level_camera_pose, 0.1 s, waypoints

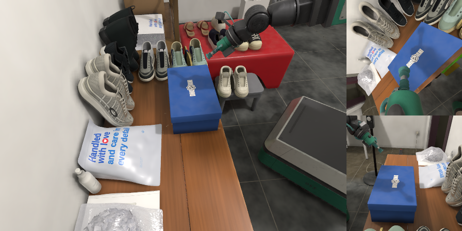R 104 408 629, -72 69 7, 45 38 81, 40. Camera 1101, -5 76 65, 100 6 0
R526602407428569507545538581040

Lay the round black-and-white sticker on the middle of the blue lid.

done
